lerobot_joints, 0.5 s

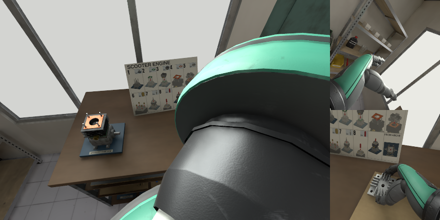R joints -39 11 57 89 85 -49 -22, 157 -573 33, 43 37 -82, 67 -74 1, 69, tips 16 5 124, 24 90 126, 6 90 125, -9 40 60, -21 40 54. L joints -1 24 51 130 78 -65 54, 402 387 520, 63 -77 -9, -78 -61 -14, 96, tips 15 12 123, 21 -106 124, 4 -106 125, -13 -107 122, -28 -104 102. Torso joints 446. Base. Head -54 48. Camera 47 -64 644, 39 -55 -74, -81 -58 0
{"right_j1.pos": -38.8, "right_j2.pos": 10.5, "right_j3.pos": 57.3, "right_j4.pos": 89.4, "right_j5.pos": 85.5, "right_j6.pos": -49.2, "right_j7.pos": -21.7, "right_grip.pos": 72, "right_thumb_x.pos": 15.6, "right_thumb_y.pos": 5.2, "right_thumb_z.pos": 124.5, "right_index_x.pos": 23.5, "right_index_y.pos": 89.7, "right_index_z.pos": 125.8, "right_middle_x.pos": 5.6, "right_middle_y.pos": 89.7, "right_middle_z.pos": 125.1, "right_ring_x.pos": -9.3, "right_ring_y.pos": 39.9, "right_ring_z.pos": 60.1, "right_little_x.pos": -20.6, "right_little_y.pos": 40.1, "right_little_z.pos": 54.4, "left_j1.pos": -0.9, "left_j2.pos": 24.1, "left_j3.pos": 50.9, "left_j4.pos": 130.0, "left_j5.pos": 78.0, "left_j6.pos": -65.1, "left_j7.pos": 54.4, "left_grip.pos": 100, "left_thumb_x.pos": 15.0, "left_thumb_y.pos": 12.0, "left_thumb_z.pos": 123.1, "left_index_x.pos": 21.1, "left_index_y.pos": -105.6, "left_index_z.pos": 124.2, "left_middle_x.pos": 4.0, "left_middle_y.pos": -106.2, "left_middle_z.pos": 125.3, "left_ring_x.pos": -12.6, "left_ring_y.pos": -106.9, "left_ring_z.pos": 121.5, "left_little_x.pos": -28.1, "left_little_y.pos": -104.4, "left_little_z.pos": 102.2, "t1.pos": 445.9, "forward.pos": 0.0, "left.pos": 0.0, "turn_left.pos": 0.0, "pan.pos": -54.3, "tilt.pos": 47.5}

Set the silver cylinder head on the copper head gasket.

{"right_j1.pos": -41.3, "right_j2.pos": 10.4, "right_j3.pos": 58.6, "right_j4.pos": 94.4, "right_j5.pos": 84.6, "right_j6.pos": -50.3, "right_j7.pos": -17.1, "right_grip.pos": 57, "right_thumb_x.pos": 16.5, "right_thumb_y.pos": 35.5, "right_thumb_z.pos": 121.1, "right_index_x.pos": 22.5, "right_index_y.pos": 76.1, "right_index_z.pos": 126.0, "right_middle_x.pos": 5.6, "right_middle_y.pos": 73.3, "right_middle_z.pos": 122.4, "right_ring_x.pos": -9.4, "right_ring_y.pos": 40.9, "right_ring_z.pos": 57.2, "right_little_x.pos": -20.7, "right_little_y.pos": 40.1, "right_little_z.pos": 52.3, "left_j1.pos": -0.9, "left_j2.pos": 24.1, "left_j3.pos": 51.0, "left_j4.pos": 130.0, "left_j5.pos": 78.0, "left_j6.pos": -65.1, "left_j7.pos": 54.3, "left_grip.pos": 100, "left_thumb_x.pos": 15.0, "left_thumb_y.pos": 11.9, "left_thumb_z.pos": 123.1, "left_index_x.pos": 21.1, "left_index_y.pos": -105.6, "left_index_z.pos": 124.2, "left_middle_x.pos": 4.0, "left_middle_y.pos": -106.2, "left_middle_z.pos": 125.3, "left_ring_x.pos": -12.6, "left_ring_y.pos": -106.9, "left_ring_z.pos": 121.5, "left_little_x.pos": -28.1, "left_little_y.pos": -104.4, "left_little_z.pos": 102.2, "t1.pos": 446.0, "forward.pos": 0.0, "left.pos": 0.0, "turn_left.pos": 0.0, "pan.pos": -54.3, "tilt.pos": 47.5}
